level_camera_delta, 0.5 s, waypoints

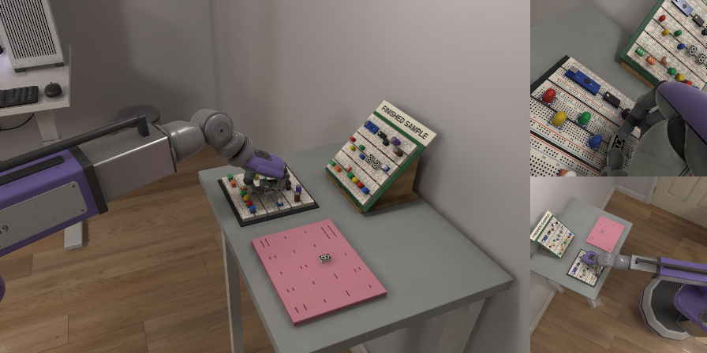R 4 563 773, 3 100 5, 96 -5 29, 0, tips 18 33 105, 19 60 104, 7 33 76, -9 30 69, -18 31 61. Camera 1379, 0 56 83, 100 1 0

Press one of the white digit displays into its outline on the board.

R500500500500500500501t500500501i500499500m500499496r500500497l501500497
